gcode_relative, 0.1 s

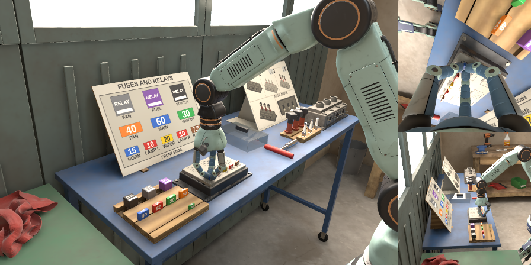R 431 -48 59, -6 1 -100, 96 -28 -6, 0, tips 0 -10 145, 5 5 143, -5 5 144. Base. Camera 107 652 507, 43 -82 -38, -88 -48 4

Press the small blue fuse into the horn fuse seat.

G91 G1 X0.0 Y0.0 Z4.0 A0.0 B0.0 C0.0 S20.1
